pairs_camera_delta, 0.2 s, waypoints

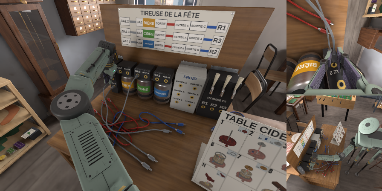R -225 -96 801, -20 54 82, -88 -46 9, 15. Base. Camera 563, 0 -78 -63

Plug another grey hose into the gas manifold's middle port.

position x=+4 y=-5 z=+4 rotation rx=-0.3 ry=-0.2 rz=+0.3 grip=-15 | base forward=+0 left=+0 turn_left=+0.0
